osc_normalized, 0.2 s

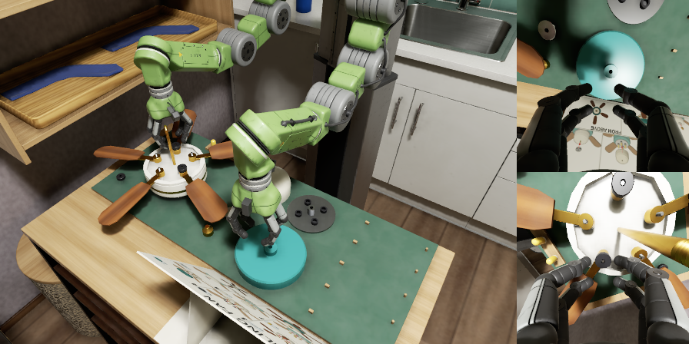R 526 -73 119, 0 0 -100, 100 -5 0, 32, tips 18 -24 146, 18 24 147, -18 24 146, -18 -23 146. L 535 348 139, 0 0 -100, -50 87 0, 31, tips 19 23 146, 18 -24 147, -18 -23 146, -18 24 147. Base. Camera 812 760 786, -41 -59 -69, -81 59 -3

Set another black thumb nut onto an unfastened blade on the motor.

[0.018, -0.009, 0.131, 0.000, 0.001, 0.096, 0.61, 0.000, 0.006, 0.000, 0.000, -0.008, 0.005, 0.000, 0.001, 0.000, 0.000, 0.001, 0.000, 0.000, 0.000, 0.000, 0.000, 0.000, 0.000, 0.51, 0.000, 0.000, 0.000, 0.000, 0.000, 0.000, 0.000, 0.000, 0.000, 0.000, 0.000, 0.000, 0.000, 0.000, 0.000]
